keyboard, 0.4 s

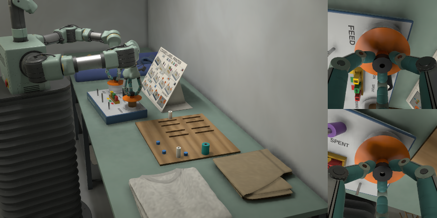R -168 731 1918, 0 100 0, 27 0 -96, 25, tips 0 -20 146, 19 10 146, -18 10 146. L -284 732 2169, 0 100 0, 48 0 88, 25, tips 0 20 146, 18 -11 146, -18 -11 146. Base. Camera 866, 0 40 92, 100 0 0

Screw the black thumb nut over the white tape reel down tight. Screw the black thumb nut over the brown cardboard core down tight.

R> w1 e48 x15 L> f1 e48 x15
